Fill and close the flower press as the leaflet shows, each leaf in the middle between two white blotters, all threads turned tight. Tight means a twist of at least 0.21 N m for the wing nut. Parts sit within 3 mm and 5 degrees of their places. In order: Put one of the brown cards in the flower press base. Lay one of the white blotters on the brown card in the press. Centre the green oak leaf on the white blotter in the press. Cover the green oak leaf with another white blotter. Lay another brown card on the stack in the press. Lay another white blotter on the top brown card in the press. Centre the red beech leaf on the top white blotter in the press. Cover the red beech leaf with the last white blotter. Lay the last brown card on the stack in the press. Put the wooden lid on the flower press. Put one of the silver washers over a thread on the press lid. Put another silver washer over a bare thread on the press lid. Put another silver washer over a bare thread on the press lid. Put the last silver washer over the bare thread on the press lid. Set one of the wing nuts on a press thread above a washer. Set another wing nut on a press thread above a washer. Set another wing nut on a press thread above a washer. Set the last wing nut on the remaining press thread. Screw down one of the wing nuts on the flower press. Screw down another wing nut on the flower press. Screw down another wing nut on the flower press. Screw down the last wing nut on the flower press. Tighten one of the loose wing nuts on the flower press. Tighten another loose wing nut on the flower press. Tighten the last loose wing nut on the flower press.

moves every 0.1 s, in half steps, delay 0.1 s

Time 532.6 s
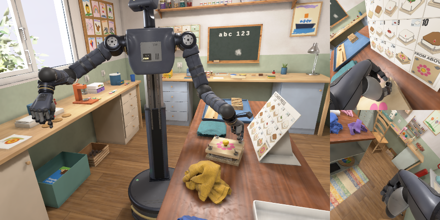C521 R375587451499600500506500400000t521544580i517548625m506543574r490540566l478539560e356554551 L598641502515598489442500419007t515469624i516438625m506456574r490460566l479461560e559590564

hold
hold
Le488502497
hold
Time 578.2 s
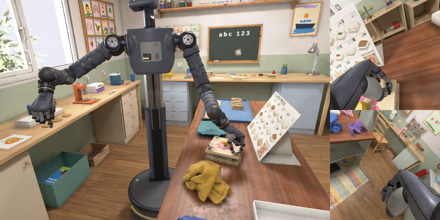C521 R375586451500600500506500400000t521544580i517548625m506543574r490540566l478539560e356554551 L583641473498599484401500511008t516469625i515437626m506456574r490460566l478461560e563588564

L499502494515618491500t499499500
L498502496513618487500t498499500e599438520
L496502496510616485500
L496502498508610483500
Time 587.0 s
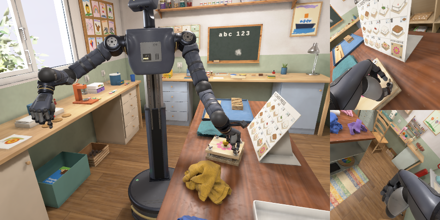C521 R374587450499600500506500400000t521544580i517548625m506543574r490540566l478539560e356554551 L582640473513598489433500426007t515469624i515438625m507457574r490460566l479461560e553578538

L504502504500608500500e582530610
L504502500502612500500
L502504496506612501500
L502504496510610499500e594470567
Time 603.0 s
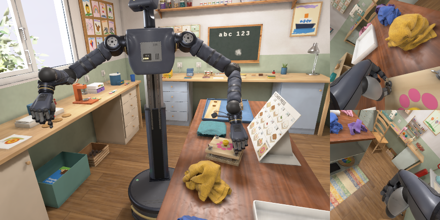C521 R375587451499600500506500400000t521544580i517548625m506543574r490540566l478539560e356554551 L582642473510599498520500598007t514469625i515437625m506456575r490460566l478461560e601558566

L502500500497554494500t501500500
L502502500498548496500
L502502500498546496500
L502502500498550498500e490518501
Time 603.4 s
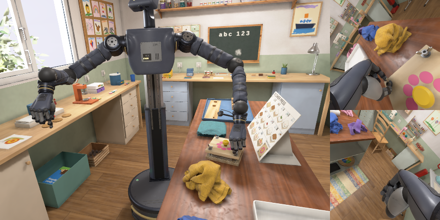C521 R375587451499600500506500400000t521544580i517548625m506543574r490540566l478539560e356554551 L582642473514599492556499583007t516469625i515438626m506457575r490460566l478461560e604551561

L502502502496556498500t498499499
L500502502496552500500
L500502500498530500500
hold
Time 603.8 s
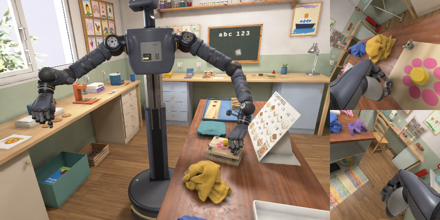C521 R375586451499600500506500400000t521544580i517548625m506543574r490540566l478539560e356554551 L582642473511598485581500558007t516469624i515438626m506457575r490460566l478461560e601555560

Lt498499500
hold
L500494500t497501500i500499499
L500476498
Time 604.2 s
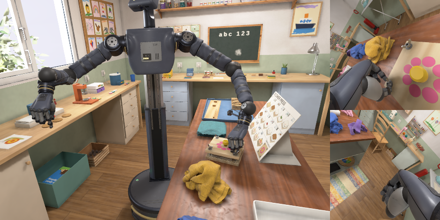C521 R375587451499600500506500400000t521544580i517548625m506543574r490540566l478539560e356554551 L582642473511598485582500557007t515469624i515438625m506457575r490460566l478461560e600556560

L500460500500498500500t498499499i500501499
L500450502500492502500t500496499m500500499r500500499l501500499
L493456505500484504500t502492498i501505499m500500498r500500498l501500498
L487474509499468506500t502500501i500498501m500500499r500500499l501500500
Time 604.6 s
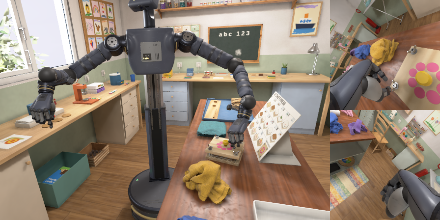C521 R375587451499600500506500400000t521544580i517548625m506543574r490540566l478539560e356554551 L581632473510598485579501561005t514468624i516439624m506456574r490460566l479461560e604551562

L481494512501458508500t501500500i500499500
L477504512501454510500t500504501i499497501m500500501r500500501l500500501e510490519
L477504512499454510500e505504527
L477502514499454510500e499522534
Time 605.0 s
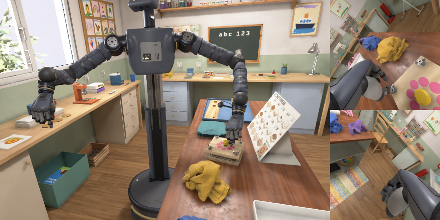C521 R375587451499600500506500400000t521544580i517548625m506543574r490540566l478539560e356554551 L577630476509599488558505581006t515468624i516438625m506456574r490460566l479461560e608547566

L477500512499454510500e490540541
L477502512499450510500e480556544
L472504515501438512500e465572549
L468502519501426514500e451582549
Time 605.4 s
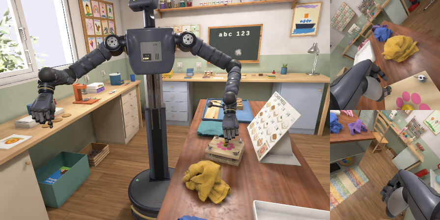C521 R375587451500600500506500400000t521544580i517548625m506543574r490540566l478539560e356554551 L571630479505599490525508596007t515469624i515437625m506456574r490460566l479461560e605555574

L464502521499418514500e436588542
L462502522499414514500
L461502524498412516500
L459502524500414516500
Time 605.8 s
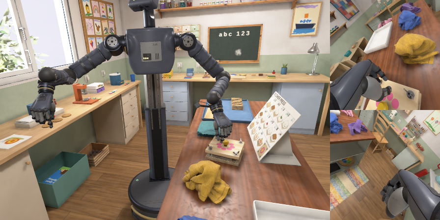C521 R375587451499600500506500400000t521544580i517548625m506543574r490540566l478539560e356553551 L563630484498600491465508593007t515469624i515437625m506456574r490460566l479461560e592573584

L460504522500414516500
L462506520501416514500e395560484
L470506515499420510500e404546477
L481506508497428506500e414534472
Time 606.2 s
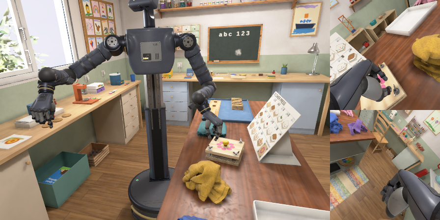C521 R375587451499600500506500400000t521544580i517548625m506543574r490540566l478539560e356554551 L555630489494599486413502549007t515469624i515437625m506456574r490460566l479461560e566591583

L490508503498440504500
L494510499498454502500
L498520500498472502500
L500528500500486500500
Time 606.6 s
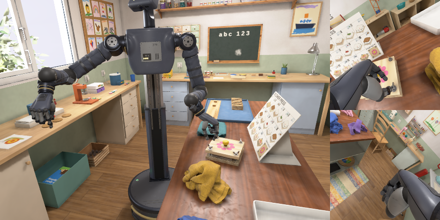C521 R374587451499600500506500400000t521544580i517548625m506543574r490540566l478539560e356554551 L554631489497598482401500517007t515469624i515437625m506456574r490460566l479461560e555594580

L500522498
L500510498500498500500
hold
hold
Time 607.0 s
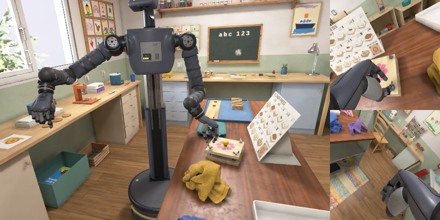C521 R375587451499600500506500400000t521544580i517548625m506543574r490540566l478539560e356554551 L554634489498598482401500513007t515469624i515437625m506456574r490460566l479461560e552594579

L500502498e523494492
Le556482481
Le575472471
Le576468467
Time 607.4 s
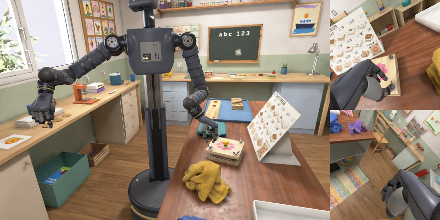C521 R374587451500600500506500400000t521544580i517548625m506543574r490540566l478539560e356554551 L553634489498598482401501513007t515469624i515437625m506456574r490460566l479461560e558593577

Le572464465
Le566460462
Le560456460
Le554454457
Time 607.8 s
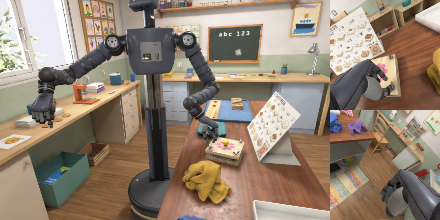C521 R375586450499600500506500400000t521544580i517548625m506543574r490540566l478539560e356554551 L554634489498598482401501513007t515469624i515437625m506456574r490460566l479461560e575583567

Le548452457
Le542452456
Le539450456
Le533450455
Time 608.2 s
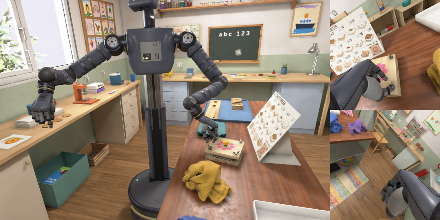C521 R374587451499600500506500400000t521544580i517548625m506543574r490540566l478539560e356553551 L553634489498598482401501513007t515469624i515437625m506456574r490460566l479461560e582576560

Le529450455
Le523448454
Le518448456
Le512448455
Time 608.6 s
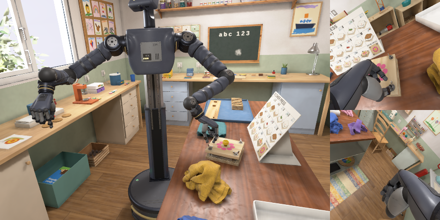C521 R375586451499600500506500400000t521544580i517548625m506543574r490540566l478539560e356554551 L554634489498598482401500513007t515469624i515437625m506456574r490460566l479461560e588565550

Le508448455
Le506452460
L502502500
hold
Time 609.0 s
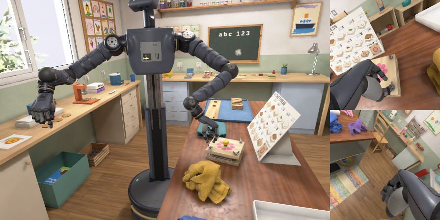C521 R375587451499600500506500400000t521544580i517548625m506543574r490540566l478539560e356554551 L554634489498598482401500513007t515469624i515437625m506456574r490460566l479461560e590555541

hold
hold
L500508498500508500500
L500516498500514500500
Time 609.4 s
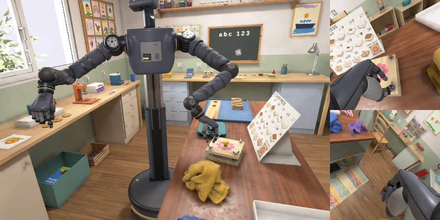C521 R375587451499600500506500400000t521544580i517548625m506543574r490540566l478539560e356554551 L554634489498598482401500513007t515469624i515437625m506456574r490460566l479461560e590554541

L502524498500510500500
L502530500
L500530500500502500500
L502524500502508500500e498498498
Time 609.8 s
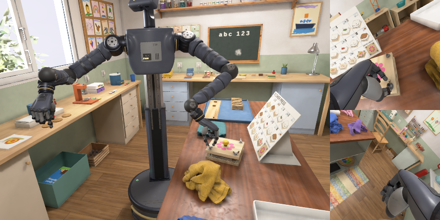C521 R375587451499600500506500400000t521544580i517548625m506543574r490540566l478539560e356554551 L554639489497598482402500519007t515469624i515437625m506456574r490460566l479461560e589556541

L502514498506546499500e522476504
L503506494508586497500e543456516
L502502496511606493500
L500500496511610491500i500501500e544446520
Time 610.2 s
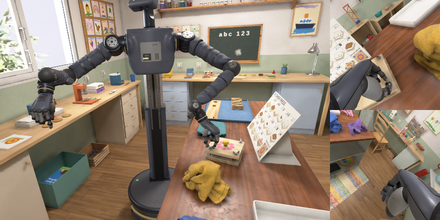C521 R374587450500600500506500400000t521544580i517548625m506543574r490540566l478539560e356554551 L554641489493599490419500558008t515469624i515437625m506456574r490460566l479461560e593552543

L498502496509608487500
L496502496508608483500t499499500e529450509
L496502498504608480500
L498502500500608480500e516456500
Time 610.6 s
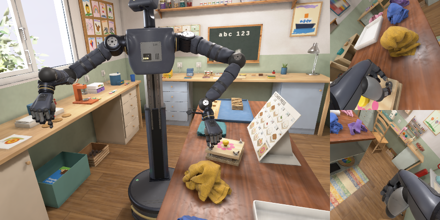C521 R375587451499600500506500400000t521544580i517548625m506543574r490540566l478539560e356554551 L553641488501600500486500599008t516470625i515437626m506456574r490460566l479461560e600542546

L498502502498608482500i500501500
L500502502493610485500t498498500i500502500
L500502502493610489500
L502502502493610493500
